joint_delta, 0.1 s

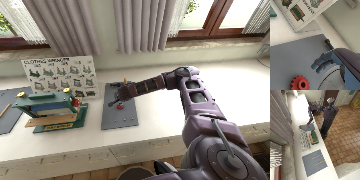R joints 81 47 -103 116 37 -67 85, 500 -126 61, 0 1 -100, 100 0 0, 50, tips 13 8 104, 20 71 105, 5 71 105, -8 34 55, -18 32 50. Torso joints 776. Base. Head -28 46. Camera 122 -40 564, 61 -32 -72, -47 -88 0

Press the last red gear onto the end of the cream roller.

R491497498495490502503501t500499500i500500500m500501500l500500500 B500500500
